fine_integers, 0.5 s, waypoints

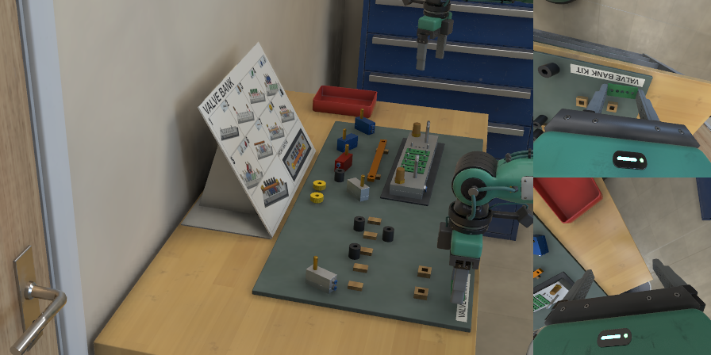R 703 -51 152, 0 0 -100, 0 -100 0, 110. L 274 749 51, 1 0 -100, -37 93 0, 53. Base. Camera -92 1880 837, 50 -74 -46, -82 -57 2
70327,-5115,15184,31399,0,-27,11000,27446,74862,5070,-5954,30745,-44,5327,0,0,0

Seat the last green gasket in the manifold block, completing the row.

70359,-5079,15130,31388,-2,-30,11000,36600,59858,8579,1643,31337,81,4261,-2,2,4
